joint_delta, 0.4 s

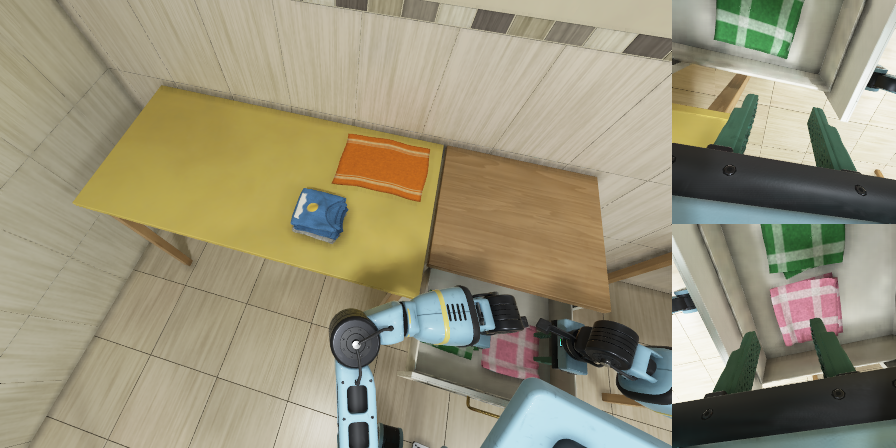R joints 135 32 -85 101 -78 95 -20, 506 -118 940, 1 7 -100, 100 0 1, 50. L joints 146 25 -100 98 111 -88 -19, 500 83 939, -1 0 -100, -100 0 1, 50. Torso joints 301. Base. Camera 314 377 1787, 41 13 -90, 29 -96 -1

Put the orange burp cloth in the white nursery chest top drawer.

R499499499499499499500500 L499500500499500500499500 B502518500
